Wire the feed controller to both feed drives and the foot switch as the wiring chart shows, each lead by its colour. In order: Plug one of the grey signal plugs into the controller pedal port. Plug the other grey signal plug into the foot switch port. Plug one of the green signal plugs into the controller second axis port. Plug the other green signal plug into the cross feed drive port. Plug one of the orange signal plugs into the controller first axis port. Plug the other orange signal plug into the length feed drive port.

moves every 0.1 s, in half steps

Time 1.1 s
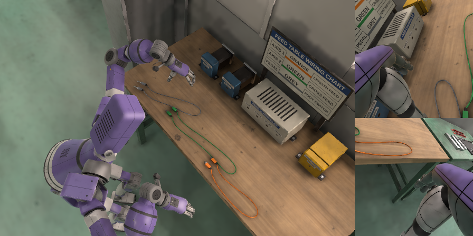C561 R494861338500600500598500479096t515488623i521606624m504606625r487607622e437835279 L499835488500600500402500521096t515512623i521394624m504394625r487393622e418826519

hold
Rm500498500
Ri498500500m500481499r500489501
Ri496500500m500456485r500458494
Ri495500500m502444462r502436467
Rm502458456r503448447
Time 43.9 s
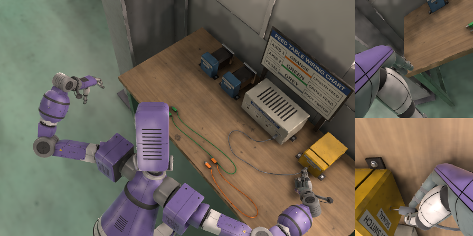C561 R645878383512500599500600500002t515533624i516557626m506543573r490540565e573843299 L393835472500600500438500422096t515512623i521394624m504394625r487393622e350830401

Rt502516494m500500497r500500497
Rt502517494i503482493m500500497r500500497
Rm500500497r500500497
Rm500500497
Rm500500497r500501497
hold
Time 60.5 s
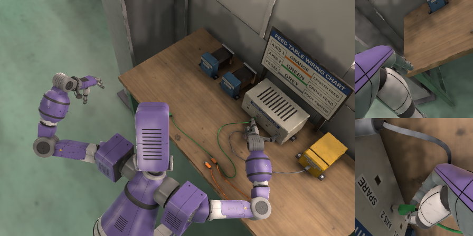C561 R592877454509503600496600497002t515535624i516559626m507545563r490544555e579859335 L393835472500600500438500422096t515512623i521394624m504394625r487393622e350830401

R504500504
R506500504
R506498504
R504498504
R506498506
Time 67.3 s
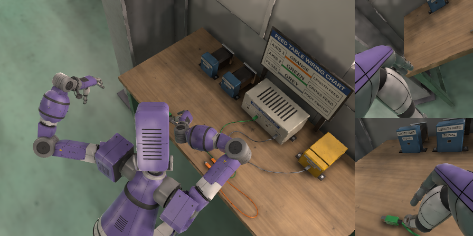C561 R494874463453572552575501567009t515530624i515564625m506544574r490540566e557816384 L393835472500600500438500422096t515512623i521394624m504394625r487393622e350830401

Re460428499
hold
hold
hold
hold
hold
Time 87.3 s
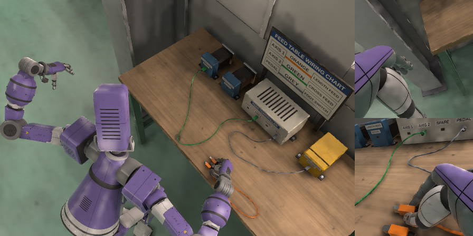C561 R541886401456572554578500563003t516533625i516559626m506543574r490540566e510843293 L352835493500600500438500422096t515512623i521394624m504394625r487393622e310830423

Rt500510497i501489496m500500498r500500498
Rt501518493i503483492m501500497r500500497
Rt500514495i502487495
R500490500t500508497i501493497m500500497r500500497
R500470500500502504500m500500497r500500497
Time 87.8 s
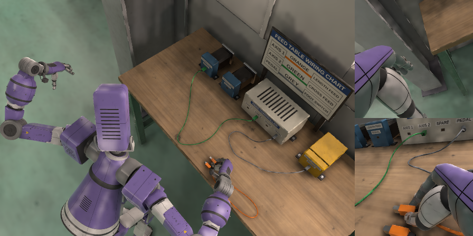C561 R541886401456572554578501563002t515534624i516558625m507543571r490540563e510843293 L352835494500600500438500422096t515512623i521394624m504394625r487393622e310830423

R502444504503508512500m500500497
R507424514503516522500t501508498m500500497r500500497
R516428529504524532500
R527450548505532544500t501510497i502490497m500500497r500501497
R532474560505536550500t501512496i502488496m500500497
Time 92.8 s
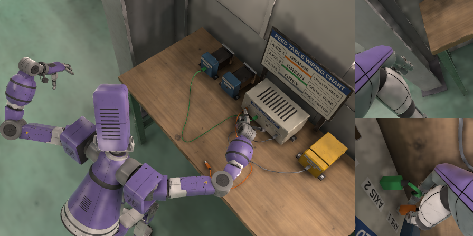C561 R584877469512502599493600499001t515536623i520558626m507545563r490543555e540846359 L352835493500600500438500422096t515512623i521394624m504394625r487393622e310830423

R506494506t504528488i502470485
R509492509t504529487i502469484
R509490511
R511490511i506468484
R513490513
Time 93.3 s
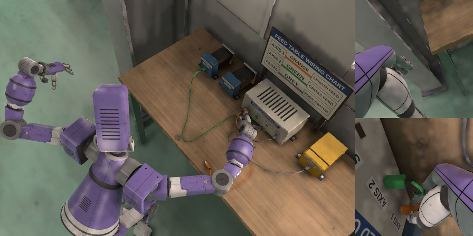C561 R585877470512503599493600498000t512537623i516559626m507545563r490543555e540846361 L352834493500600500438500422096t515512623i521394624m504394625r487393622e310830423

R515490513
R515490515
R511490513
hold
R511490511
hold
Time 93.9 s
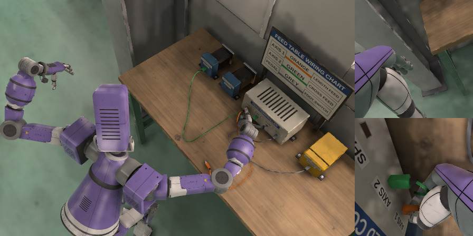C561 R586877471512503599492600498000t511538623i515560626m507545563r490543555e540846363 L352834493500600500438500422096t515512623i521394624m504394625r487393622e310830423

hold
R504496506
R500500500500500500500t506518493i504476490m500500502r500499503e502492498
R500500500t504503499i501492497m500499504r500499505
R500498496t503493501i499503499m500499510r500497508
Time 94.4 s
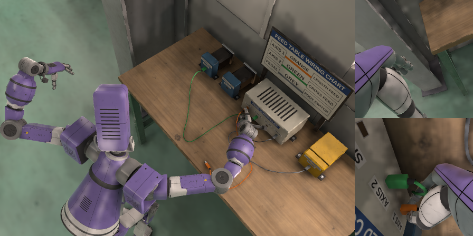C561 R585877471512504599492600497001t513536623i518560626m507544566r490542559e540845362 L352835494500600500438500422096t515512623i521394624m504394625r487393622e310830423

R499496480t502492501i495504499m500500508r500499506
R493494456500498498500t503493501i498504499m500501505r500499505
R479484431499494492500t501496501i498503500m500500502r500500503
R464472414499488484500t500499500i499501500m500500502
R452460409498480472500t499501500
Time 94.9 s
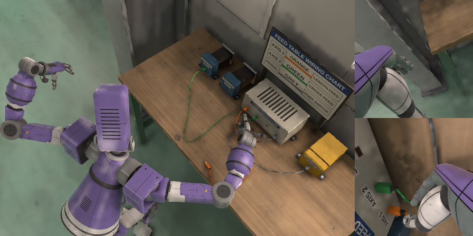C561 R580873455507503600501600497011t516529624i515565625m507544573r490541566e540844346 L352835494500600500438500422096t515512623i521394624m504394625r487393622e310830423

R450450409498472462500i500499500
R457450421495464454500
R468456434495460450500
R472462440495460448500
R472468440494460446500
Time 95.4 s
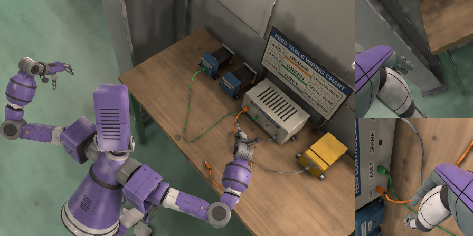C561 R570862438481510598539592499009t515530624i515564625m507544574r490541566e534841324 L352835494500600500438500422096t515512623i521394624m504394625r487393622e310830423

R472480442497460448500
R472490440497460448500
R472500440495462448500
R470506438495462448500
R470508440497462448500
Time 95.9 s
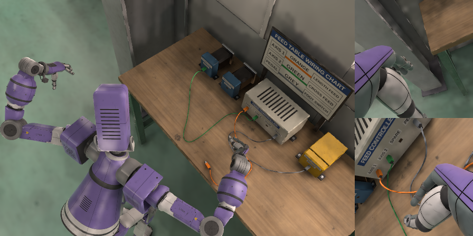C561 R561861421458529586575564515009t515530624i515564625m507544574r490541566e526840310 L352835494500600500438500422096t515512623i521394624m504394625r487393622e310830423

R470508440497462448500
R468510438494460446500e461504450
R466514434494460446500e455508451
R461520428495460448500e446508447
R457528423495462450500e436510444
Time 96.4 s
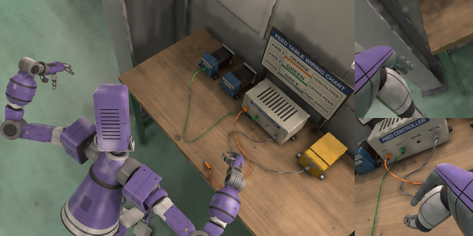C561 R551866401451558566587522545009t515530624i515564625m507544574r490541566e514841297 L352834494500600500438500422096t515512623i521394624m504394625r487393622e310830423

R455532425497468456500e432516448
R457534431498472464500
R466528444496478474500
R475522460497486482500
R486514477499492490500
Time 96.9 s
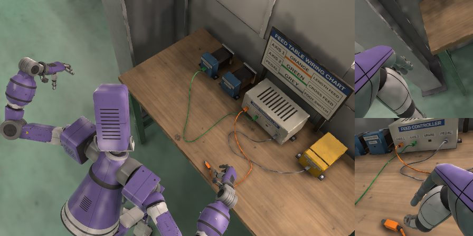C561 R543873387457571556580502560009t515530624i515564625m507544574r490541566e499844286 L352835493500600500438500422096t515512623i521394624m504394625r487393622e310830423

R493506488500496496500
hold
hold
hold
R487506513500506500500
R474514526500512500500
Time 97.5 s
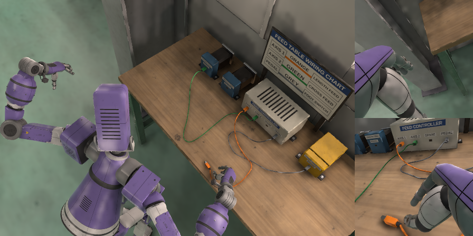C561 R541874386458572555580500560009t515530624i515564625m507544574r490541566e497844285 L352834493500600500438500422096t515512623i521394624m504394625r487393622e310830423

R462524535498516500500e496478496
R460530539500518500500e500476498
R468538530500514498500e506480504
R481542517500508500500
R493534509
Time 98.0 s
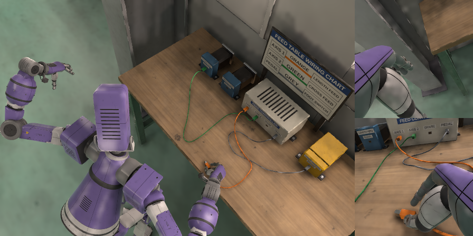C561 R533883394465572560587500550009t515530624i515564625m507544574r490541566e498839285 L352835494500600500438500422096t515512623i521394624m504394625r487393622e310830423

R498526502
R500514500
R500508500
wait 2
R500502500
Rt499502500i500498500
Rt499504500i500495500
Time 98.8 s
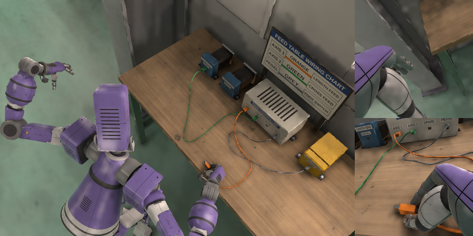C561 R533886395465572560587500550009t515530624i515564625m507544574r490541566e499839286 L352835493500600500438500422096t515512623i521394624m504394625r487393622e310830423

hold
Rt500505500i501495500
Rt499504500i500495500
Rt500503499i501496499
Rt500510496i502489496m500499498r500500498
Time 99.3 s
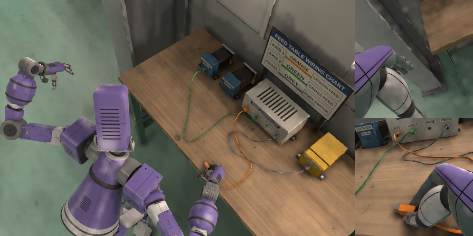C561 R533886395465572560587500550003t516533625i516559626m507544574r490541566e499839286 L352835493500600500438500422096t515512623i521394624m504394625r487393622e310830423

Rt501518493i503483492m500500497r500500497
R500498500t501517494i503485494
R500480500500502502500t500510497i502491497m500500497r500500497
R500460502502504506500t500508498i501493498m500500497r500500497
R503436514503508514500m500500497
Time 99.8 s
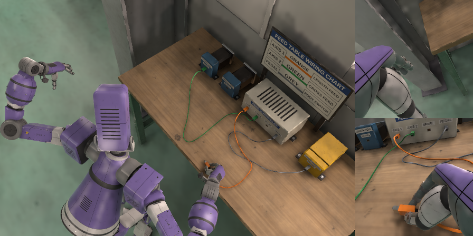C561 R533883395465571561587502549002t516534624i517558625m507544570r490541561e498839285 L352835494500600500438500422096t515512623i521394624m504394625r487393622e310830423

R504424532504514524500m500500497r500500497e527504514
R508436566506524538500m500500497e562506536
R512462593509532546500t501510497i501490497m500500497r500501497e590504560
R515478607511536549500t501512496i502488496m500500497e599506580
R515482613511536551500t501514495i502486495m500500497r500501498
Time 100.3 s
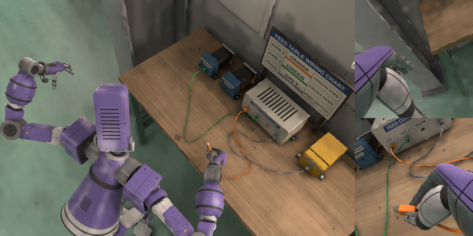C561 R535868413458554573591530530002t515534624i516558625m507544565r490542557e515840297 L352834494500600500438500422096t515512623i521394624m504394625r487393622e310830423

R513486611511536551500t502516494i503485494r500501499
R511486613512536553500t502518494i503483493m500501498
R511488613512538553500t502518493i503482492r500501499
R513494611509536551500
R511500613509536551500i503482493
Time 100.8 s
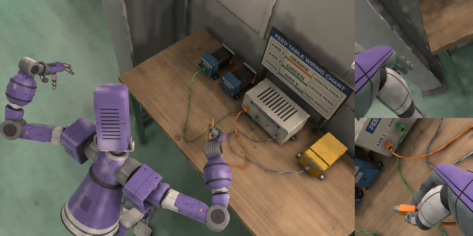C561 R539864444465527590573568508002t515535624i516558625m507545563r490543556e534841324 L352835494500600500438500422096t515512623i521394624m504394625r487393622e310830423

R512506615509536551500
R510512620509538551500e528510618
R510516620509538551500e518512617
R510516620511536551500e508514616
R512522619511536551500e498520616
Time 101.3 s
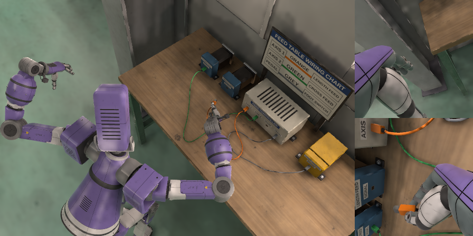C561 R542866472485509598540592497002t516535623i516558625m507545562r490543556e541844355 L352835494500600500438500422096t515512623i521394624m504394625r487393622e310830423

R523528609509534546500e489524605
R532536594507530540500
R539540570506522530500
R541540549505514520500
R536530528503510512500
